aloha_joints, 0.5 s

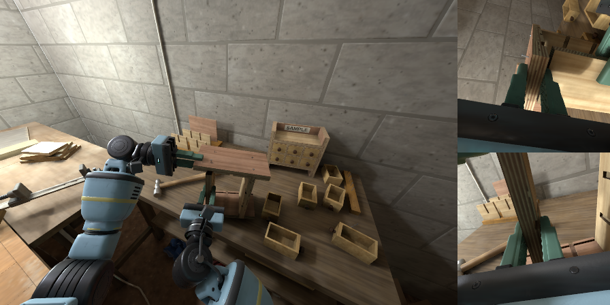R joints 46 -8 -54 100 -68 -70 -113, 545 32 950, 99 -14 1, -14 -99 -9, 18. L joints 73 7 -8 81 97 -94 35, 559 55 1058, -14 -98 -14, 2 13 -99, 18. Torso joints 407. Base. Head -4 35. Camera 201 -7 1331, 82 -6 -57, -7 -100 0
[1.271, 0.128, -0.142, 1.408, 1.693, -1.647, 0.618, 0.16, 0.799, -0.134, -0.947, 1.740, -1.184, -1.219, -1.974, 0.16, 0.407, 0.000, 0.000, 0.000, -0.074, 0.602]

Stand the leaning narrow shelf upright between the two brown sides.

[1.256, 0.147, -0.115, 1.395, 1.718, -1.660, 0.596, 0.00, 0.822, -0.143, -0.971, 1.706, -1.186, -1.245, -2.024, 0.00, 0.408, 0.000, 0.000, 0.000, -0.071, 0.602]
